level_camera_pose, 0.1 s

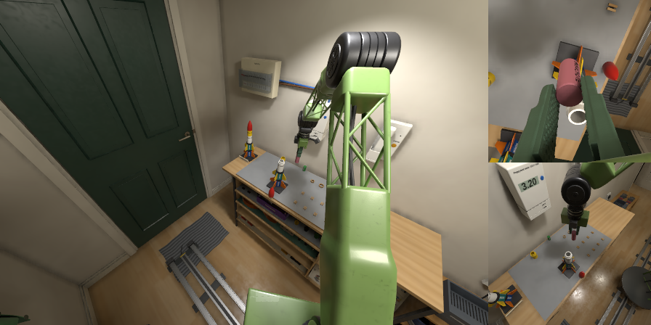R 341 609 823, 1 100 0, -21 0 -98, 23. Base. Camera 931, 0 63 78, 100 0 0
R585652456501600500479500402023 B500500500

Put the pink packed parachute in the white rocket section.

R576650459500600500479500402000
